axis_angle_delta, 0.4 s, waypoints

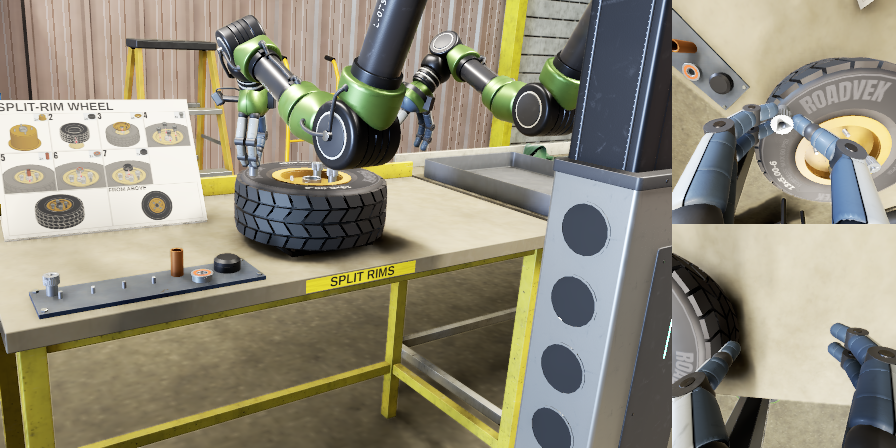R 623 -197 187, 22 4 -98, 17 -99 0, 99, tips 0 -58 146, 12 58 147, -12 57 147. L 579 223 189, 0 1 -100, 70 -72 -1, 15, tips 0 17 145, 12 -15 146, -12 -17 147. Base. Camera -568 777 436, 80 -53 -29, -54 -84 5

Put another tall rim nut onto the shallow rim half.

right position: 0.0 0.0 0.0; thumb: 0.0 0.0 0.0; index: 0.0 0.0 0.0; middle: 0.0 0.0 0.0
left position: 4.2 -10.0 0.1; rotation: -0.07 -0.06 1.00 6.5; gripper: 0.0; thumb: 0.0 -0.8 -0.3; index: 0.0 0.7 -0.2; middle: 0.0 0.8 -0.3
base: 0.0 0.0 0.0
